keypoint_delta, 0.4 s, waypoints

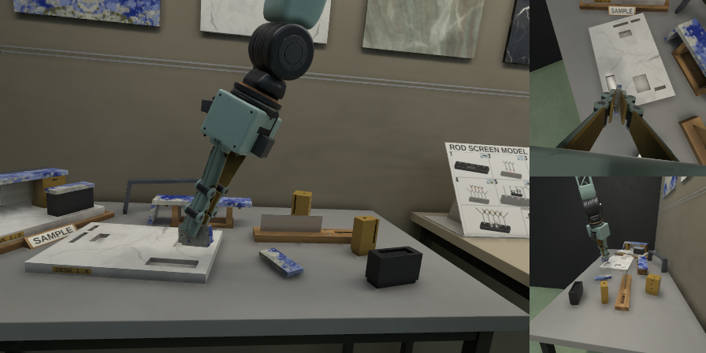R -116 199 552, -40 92 5, 38 12 92, 11. Camera 1151, 1 19 98, 100 -7 0

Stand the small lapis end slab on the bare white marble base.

R374492506521504566528499535
